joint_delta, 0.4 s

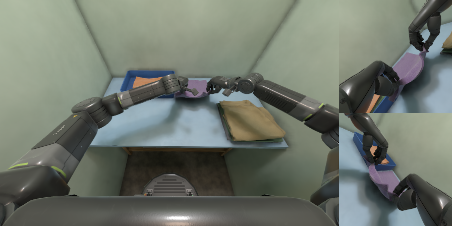R joints 69 58 -77 93 75 -32 3, 574 -238 133, 23 15 -96, 81 53 27, 1, tips 14 43 122, 16 59 125, 3 58 125, -13 52 122, -28 54 109. L joints 69 12 -76 84 27 -59 53, 577 -82 133, 25 -11 -96, -87 41 -27, 0, tips 17 -46 122, 21 -61 126, 4 -59 125, -12 -52 122, -27 -55 109. Torso joints 312. Base. Head 0 52. Camera 76 -2 594, 60 0 -80, 0 -100 0

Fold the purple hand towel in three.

R501490499485508499490499t506525487i503480492m501491496r500500500l500499500 L500496500484506510494500t503477488i499520492m500510496r500500500l500500500 B470499500
